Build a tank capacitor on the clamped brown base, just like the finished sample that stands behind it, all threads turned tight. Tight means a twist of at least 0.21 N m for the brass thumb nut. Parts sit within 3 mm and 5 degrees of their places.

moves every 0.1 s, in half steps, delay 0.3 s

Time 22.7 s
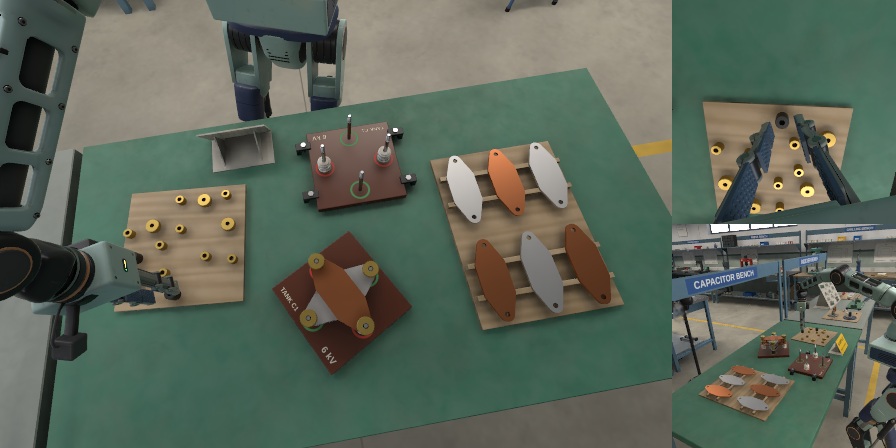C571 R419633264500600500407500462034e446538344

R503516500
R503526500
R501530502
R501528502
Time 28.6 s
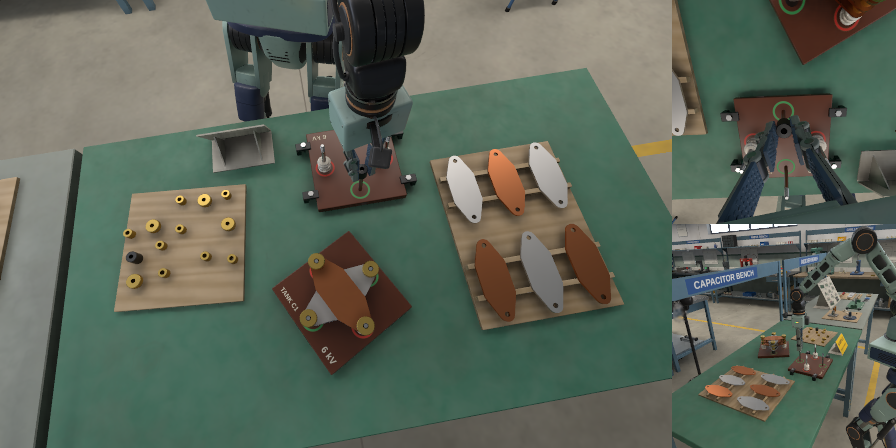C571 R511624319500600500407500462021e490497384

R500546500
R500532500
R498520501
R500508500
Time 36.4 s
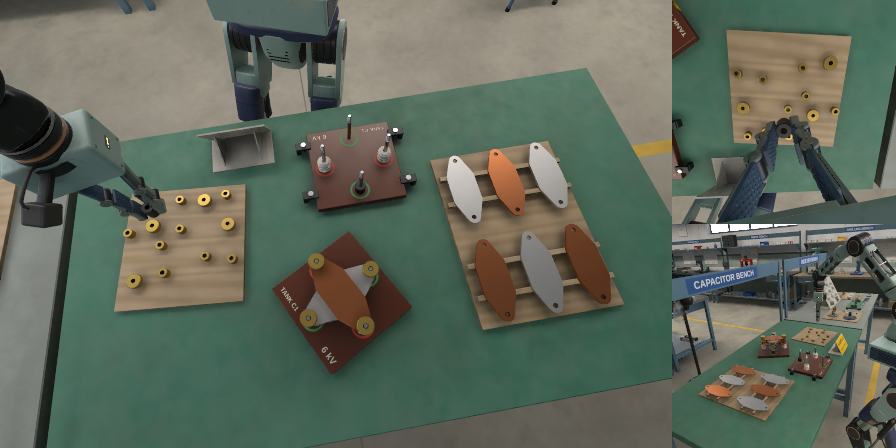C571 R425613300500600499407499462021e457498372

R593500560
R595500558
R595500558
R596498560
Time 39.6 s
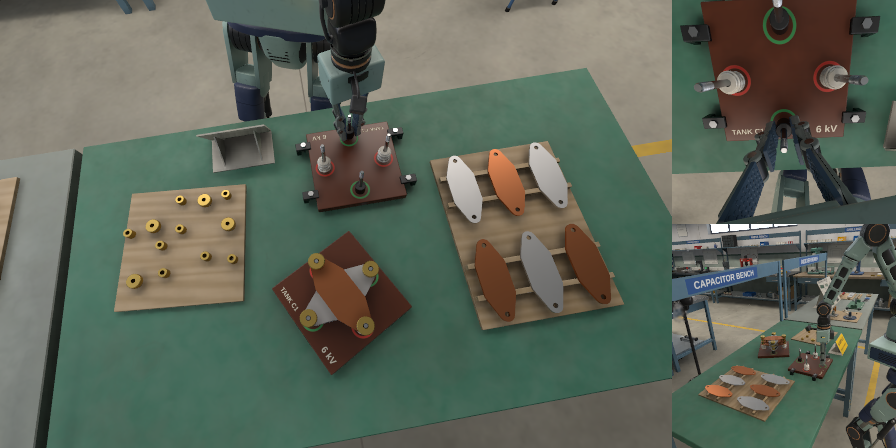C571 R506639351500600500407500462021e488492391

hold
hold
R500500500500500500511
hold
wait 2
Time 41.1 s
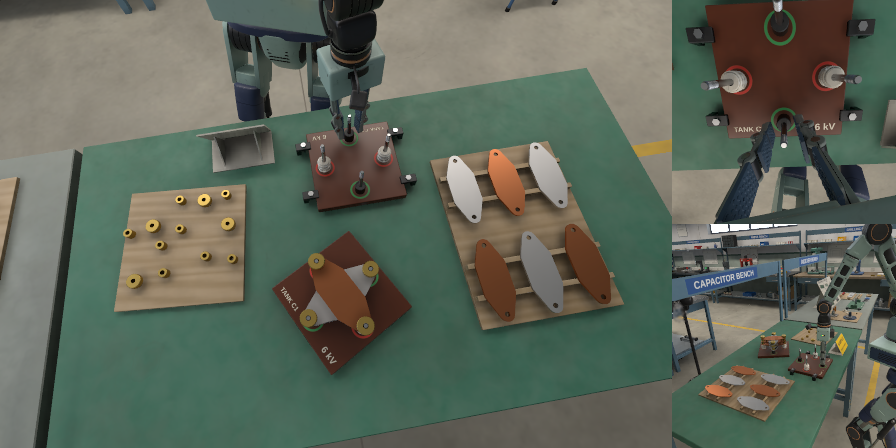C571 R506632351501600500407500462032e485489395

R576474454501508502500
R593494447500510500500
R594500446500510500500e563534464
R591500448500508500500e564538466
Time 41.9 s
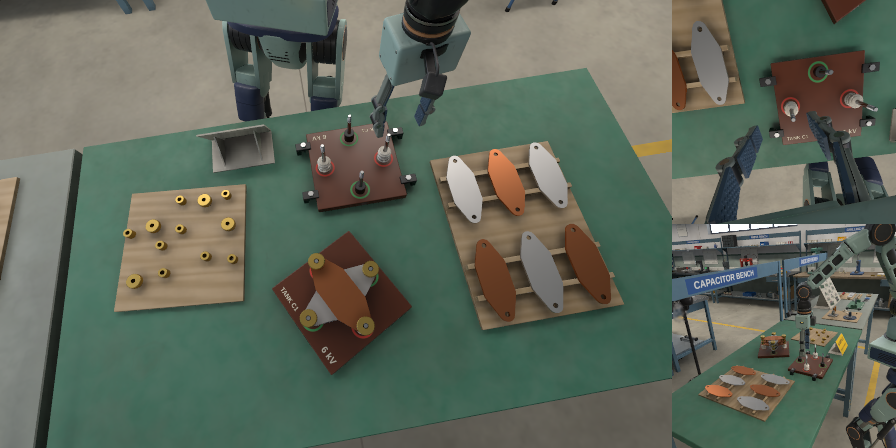C571 R531613336500600500404500471070e493492396

R585526450499510498500
R573548457499508498500
R562568465498508497500
R539574478498506497500
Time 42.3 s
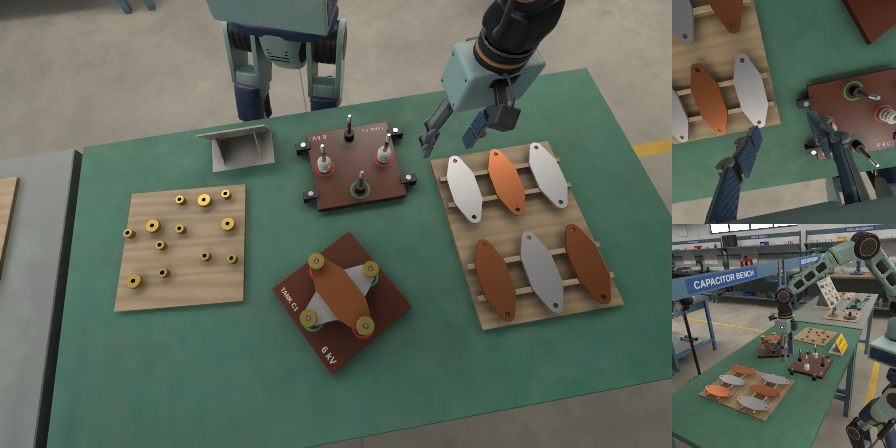C571 R553615324499600501402500479070e509508385

R516568491496504498500
R502548496
R500530500
hold
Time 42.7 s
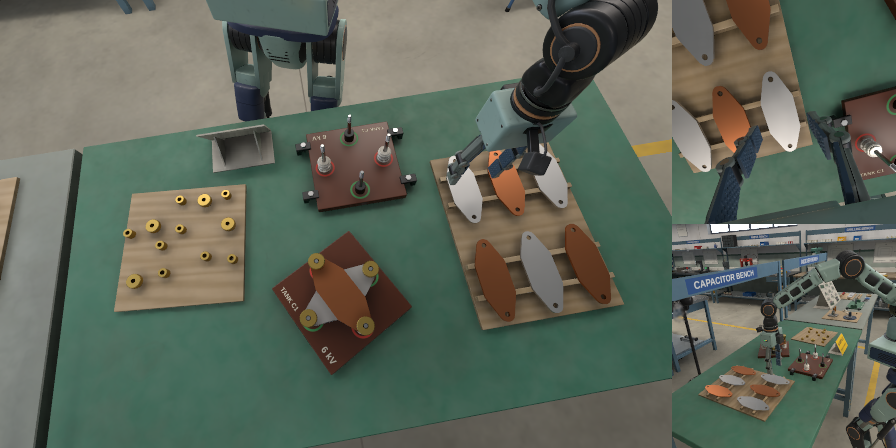C571 R565630318500600501401500484070e516521379

R500504500
hold
hold
R500506503
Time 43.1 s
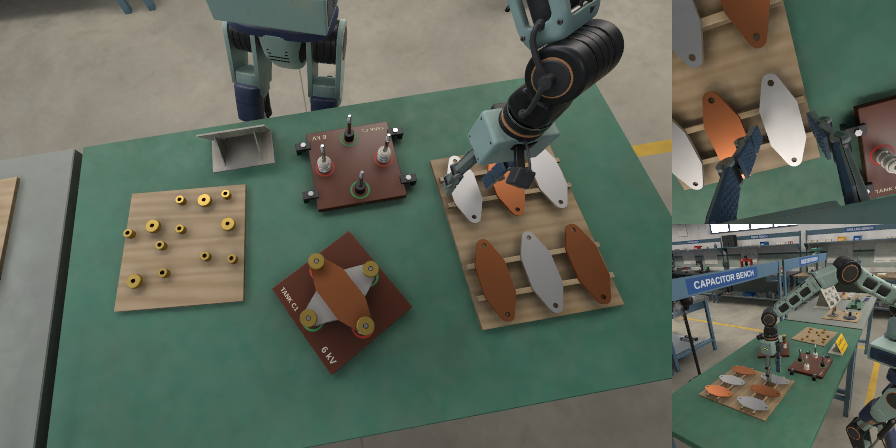C571 R565635317500600499401500485070e517523378

R502514506
R504518505501498502500
R501516502
R499514498
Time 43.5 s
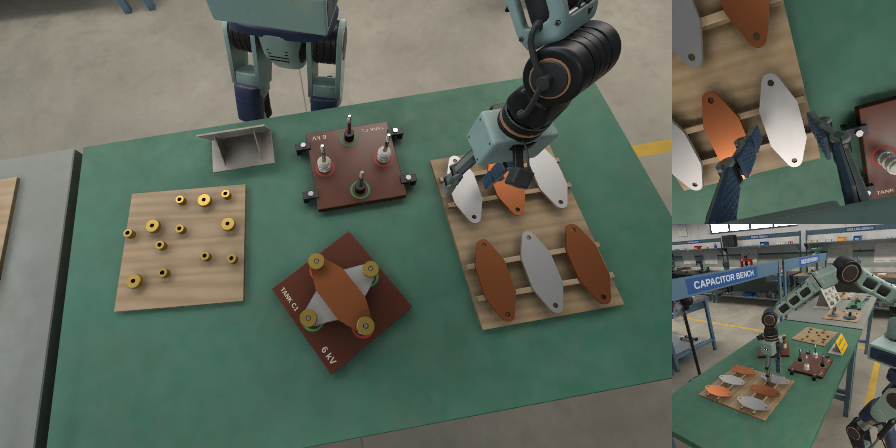C571 R565637318500600499401500485070e517523378

R499510498
R500506500
hold
hold
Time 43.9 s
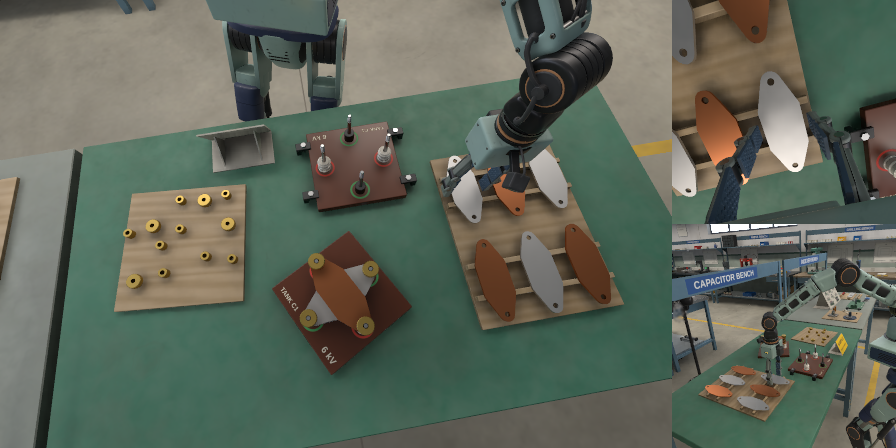C571 R565640318500600500401500484070e518525377

R500500500500500500460
R500500500500500500460
R500500500500500500460
R500500500500500500460
R500500500500500500490
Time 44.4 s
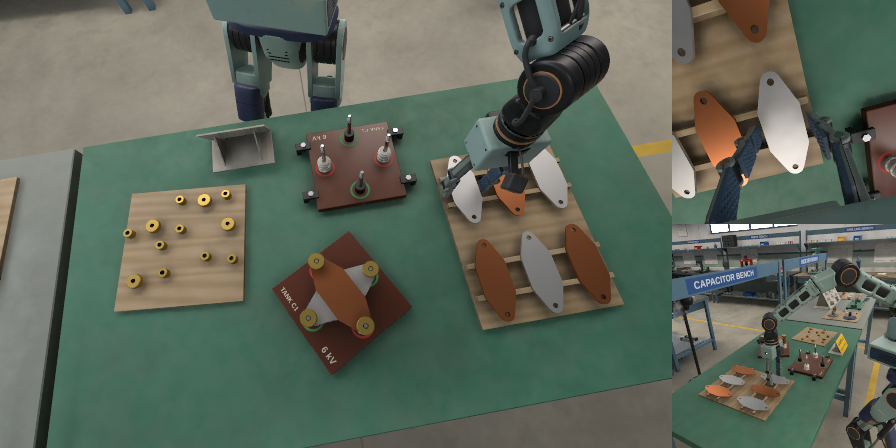C571 R565640318500600500401500484062e518525377

R500500500500500500490
R500498500502500499490
R500486500
R500470500499500498500
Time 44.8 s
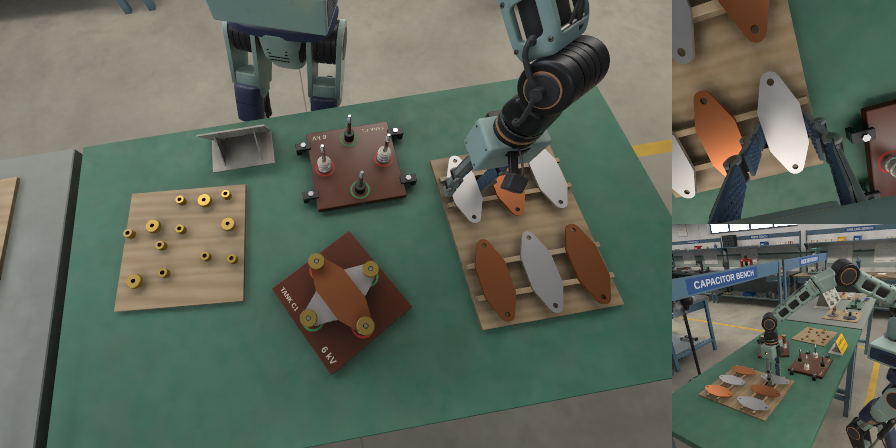C571 R565640318500600500401500484057e518525377

R497444502
R491422504
R473412508e476446528
R453416514
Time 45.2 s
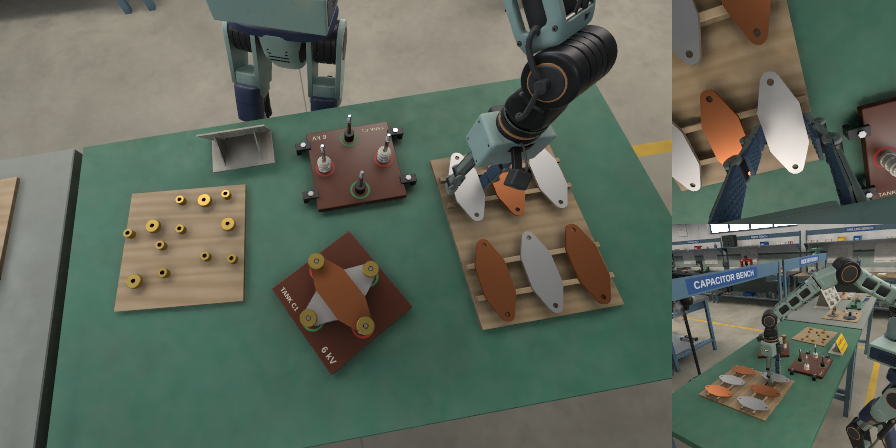C571 R565634318501600499401501484057e516521379

R430438521
R413460524
R405482527
R402494530
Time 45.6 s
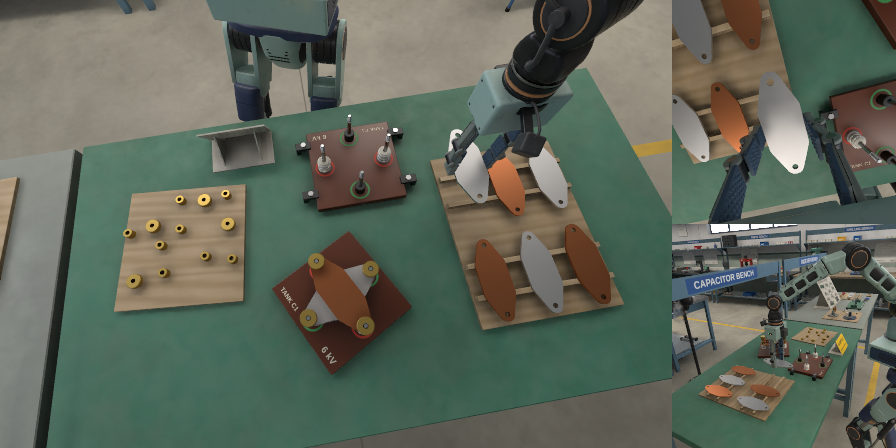C571 R555616321501600499401501484057e508507386

R401498528
R402498530
R400500531
R405502530
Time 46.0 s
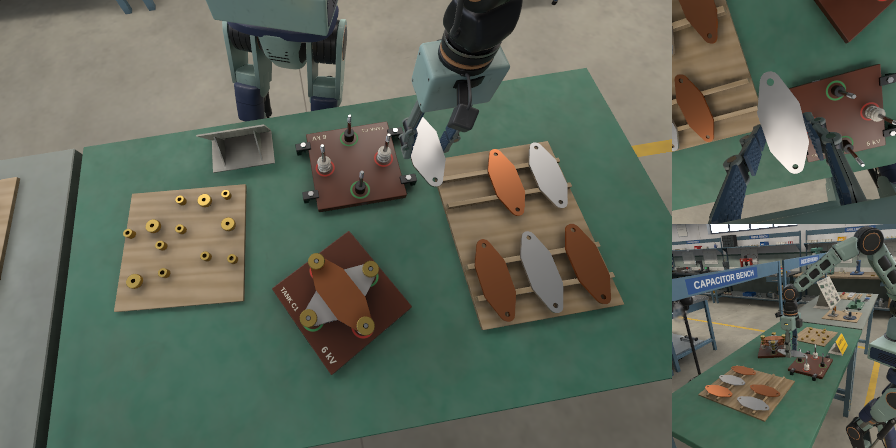C571 R534614327501600499401501484057e496496391

R420508524
R438516517
R463522511
R485520504
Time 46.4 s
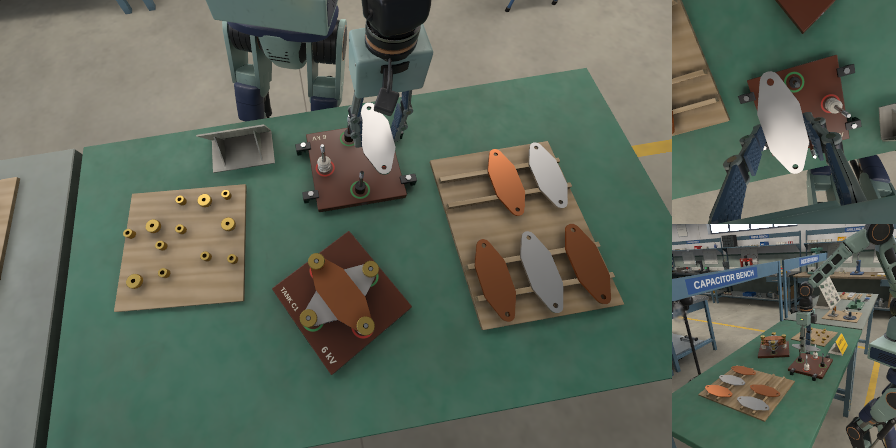C571 R513615333501600499401501484057e485489396

R498512501501500502500
hold
hold
hold
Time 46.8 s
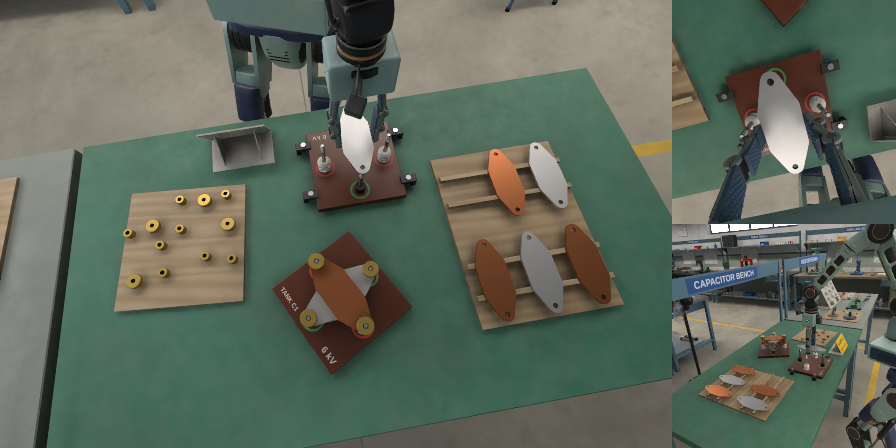C571 R508619334500600499401500484057e484489395

R500508500
R500516500
R500520500
R500520500
R500530500
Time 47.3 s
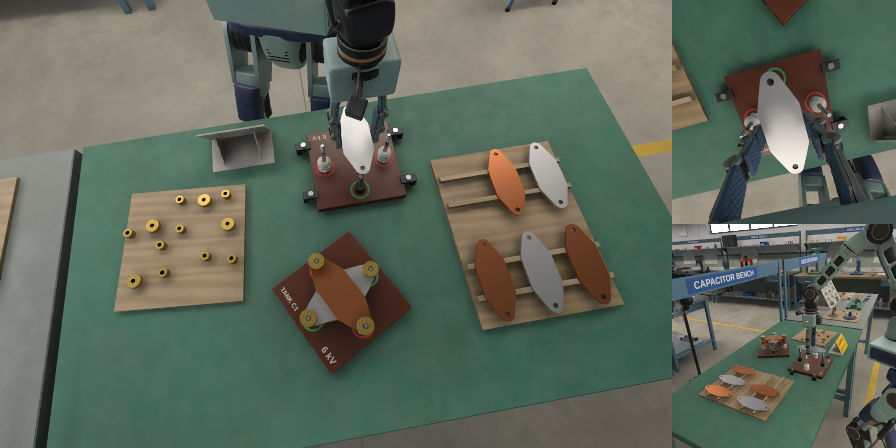C571 R508620335500600500401500484057e485490394

R500542500e521518481
R500548500
R500548500
R497536500
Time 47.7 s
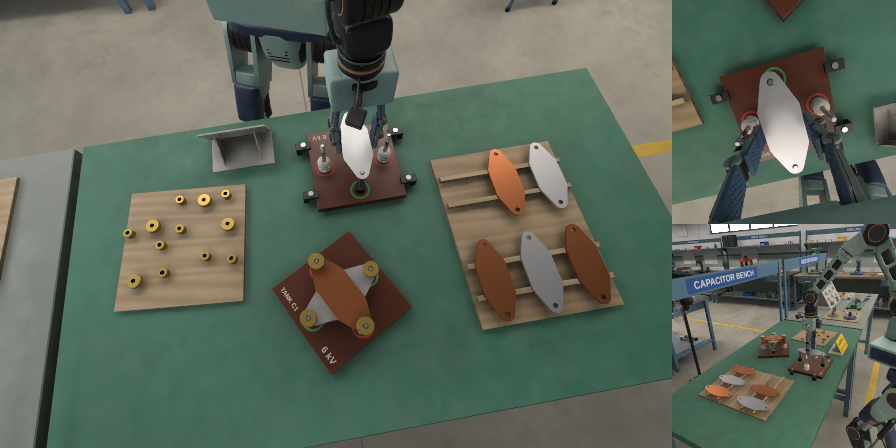C571 R508625335500600500401500484057e487492391

R498520501
R500506500
hold
hold
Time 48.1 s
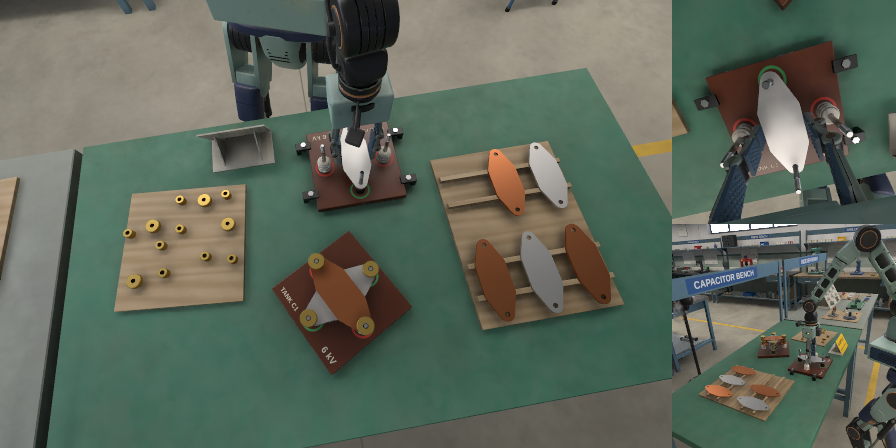C571 R508635334500600500401500484057e491496386

R500500500500500500510
hold
hold
hold
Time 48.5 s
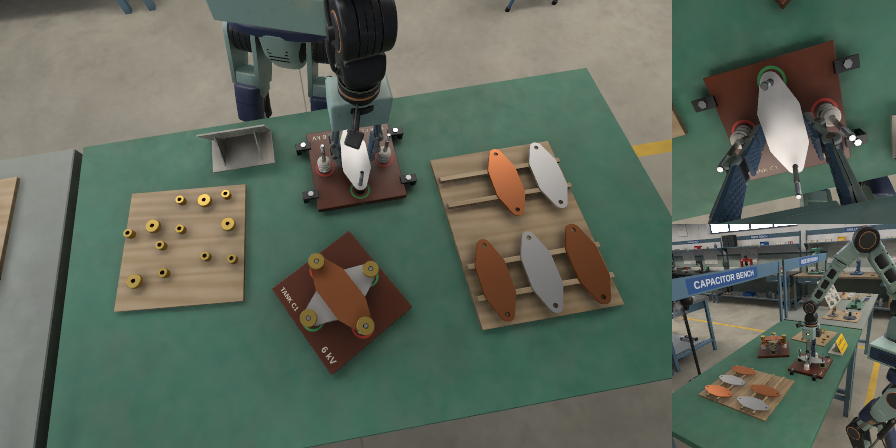C571 R508636334500600500401500484060e491497386

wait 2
R500486500
R500466500
R500436500
R506414498
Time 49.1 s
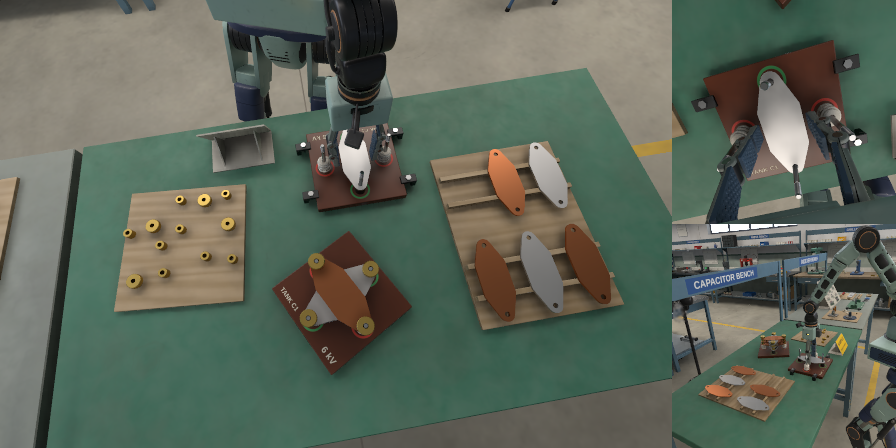C571 R508636334500600500401500484067e491497386

R531416494
R558436491500500500503
R586466484
R604490481
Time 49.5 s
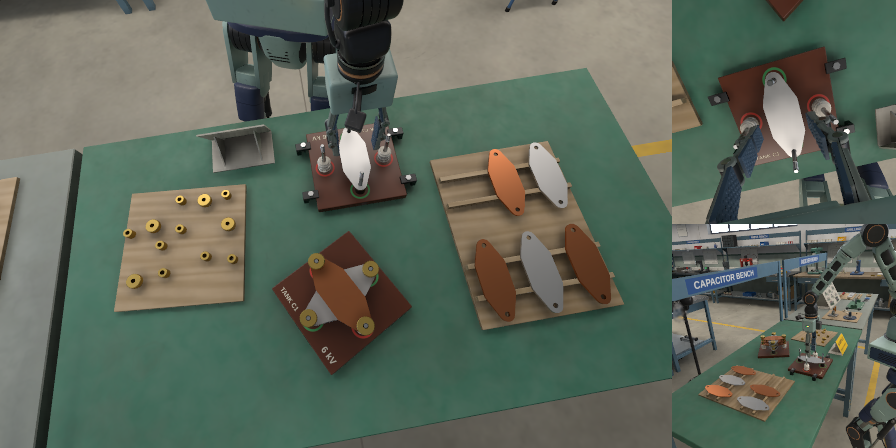C571 R509623334501600499401501484067e487491393

R612502482
R614502481
R611502481500502500500e562544483
R609502482e563548484
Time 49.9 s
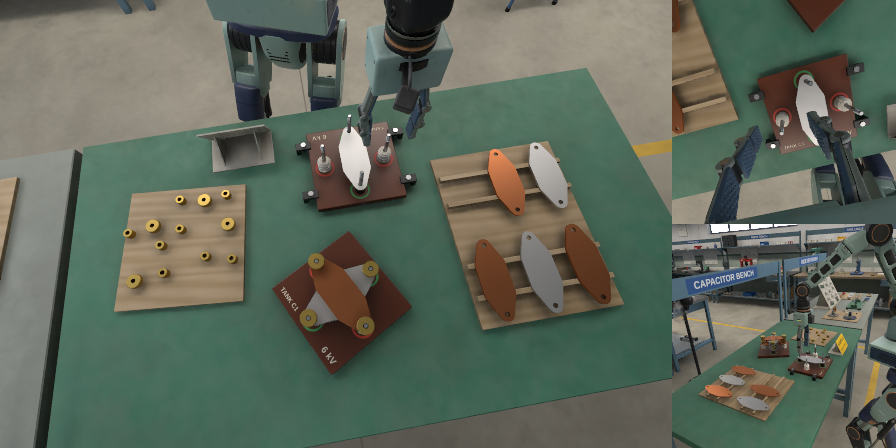C571 R526613332500600499401500484070e492492394

R609502482
R609502482
R609508482
R607518481
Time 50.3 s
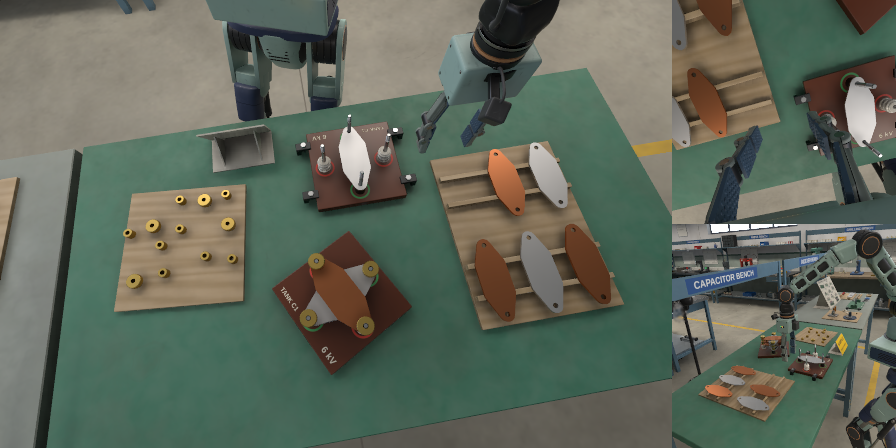C571 R554614327499600500401499485070e509505389

R598542483
R582564485
R553576490
R525576493
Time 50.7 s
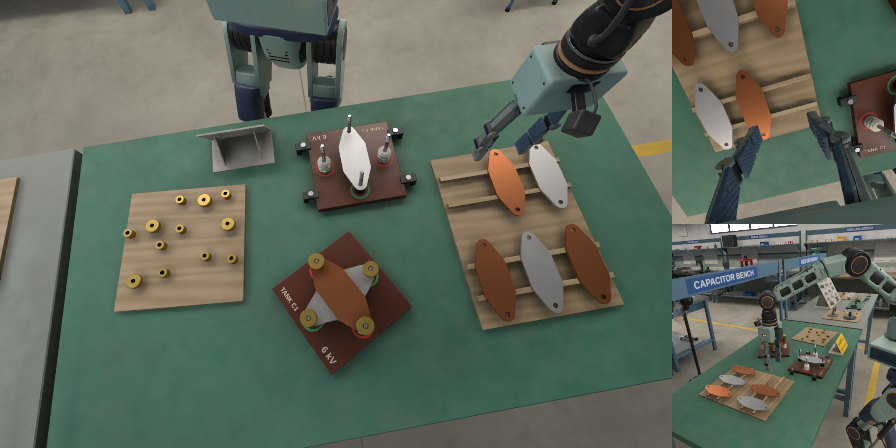C571 R577617323499600500401499485070e521524383

R508556497
R502534496
R500514497
R499504498
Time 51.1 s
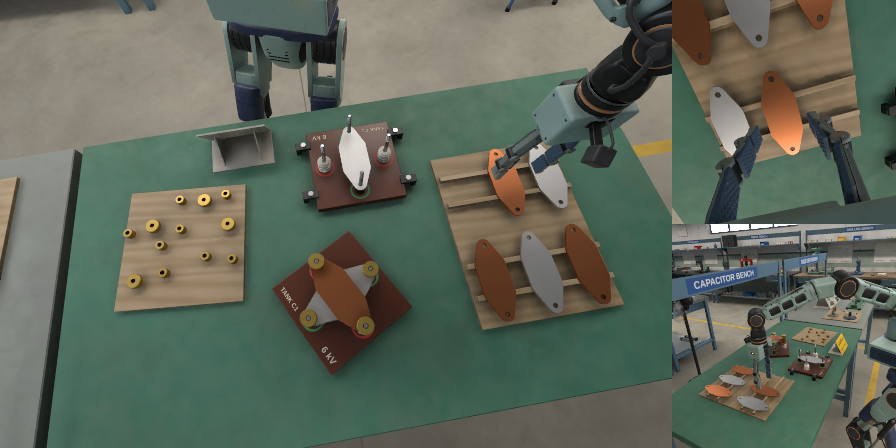C571 R587632322499600500401499485070e526537379

hold
hold
R500510500
R498520501500498500500
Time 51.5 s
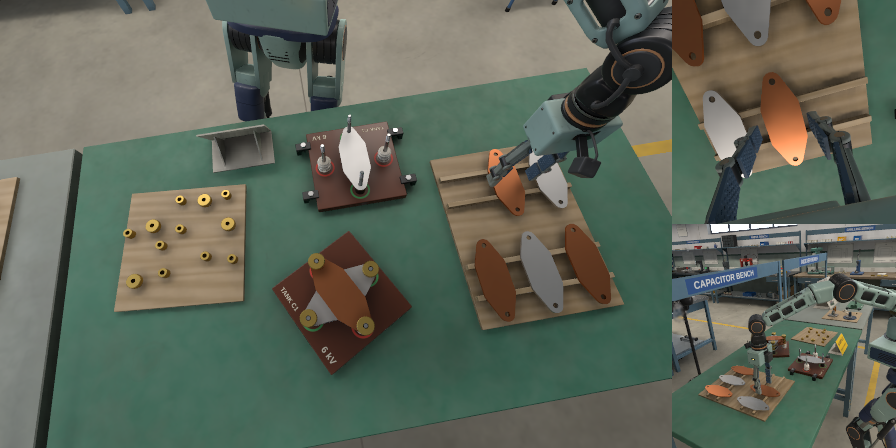C571 R587635322500600500401500485070e526538379

R498524501
R500520500
hold
R500502500
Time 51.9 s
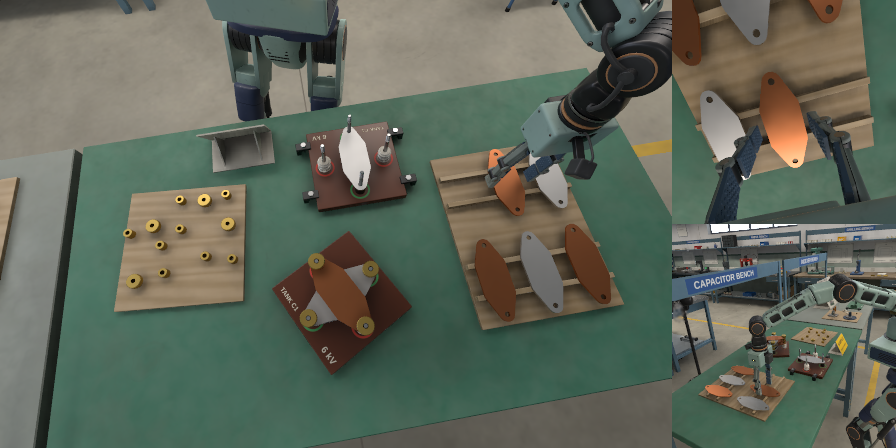C571 R587638322500600500401500484070e527539379

hold
hold
R500500500500500500460
R500500500500500500460
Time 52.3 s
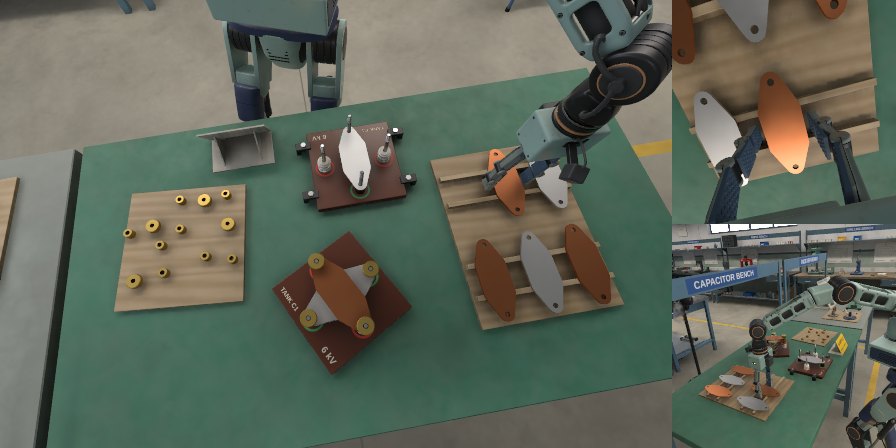C571 R587640322500600500401500484070e527540378

R500500500500500500460
R500500500500500500460
R500500500500500500490
R500500500500500500490
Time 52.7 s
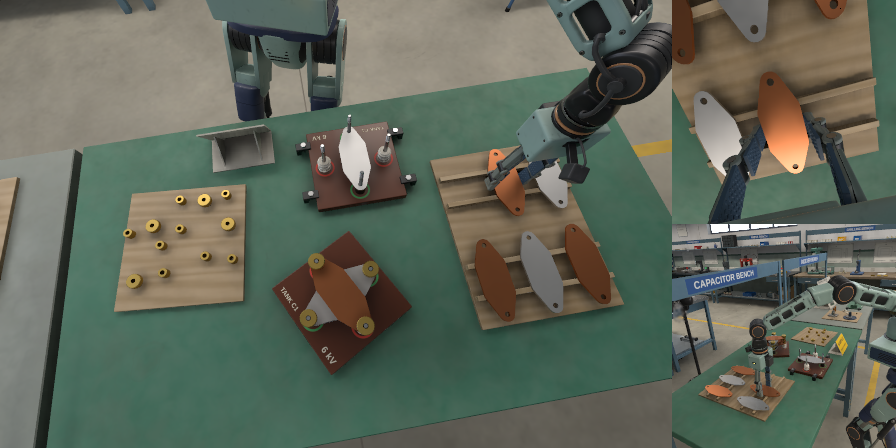C571 R587640322500600500401500484058e527540378

R500498500500500500490
R500486500
R500466500500498500500
R496436501500488500500
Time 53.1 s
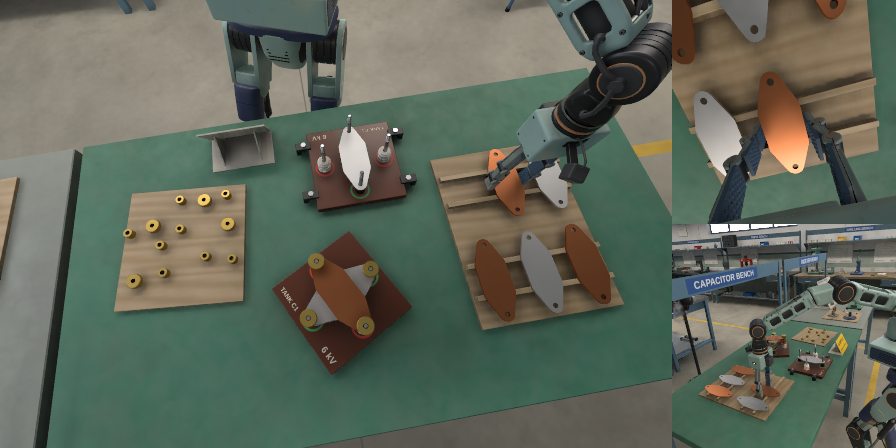C571 R587640322500600500401500484057e527540378

R485412504500476500500
R462406506500460500500
R437416510500450500500
R415442514501446502500e444408523
